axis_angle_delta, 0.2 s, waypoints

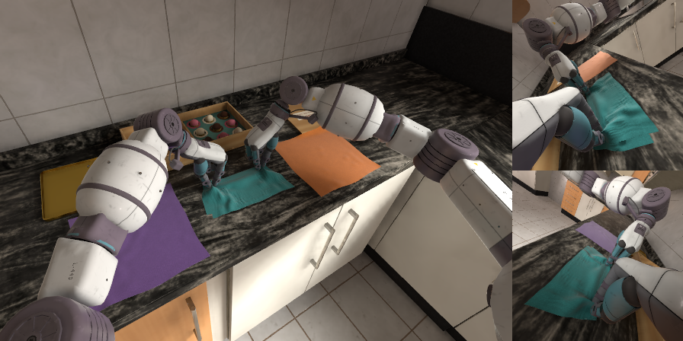R 846 -48 26, -1 0 -100, -7 100 0, 0, tips 21 47 154, 25 66 155, 9 56 79. L 836 124 27, 1 0 -100, -6 100 0, 0, tips 21 -48 154, 24 -68 156, 9 -56 79. Base. Camera 266 327 662, 61 -38 -70, -47 -88 7

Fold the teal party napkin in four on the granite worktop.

right position: 0.1 0.1 -0.3; rotation: -0.43 -0.90 -0.01 0.2; thumb: 0.3 2.1 -0.8; index: 0.4 -2.2 -0.9; middle: 0.0 0.0 0.0
left position: 0.2 0.1 -0.2; rotation: 0.45 -0.84 0.31 0.2; gripper: 0.0; thumb: 0.2 -2.1 -0.8; index: 0.3 2.1 -0.8; middle: 0.0 0.0 0.0
base: 0.0 0.0 0.0
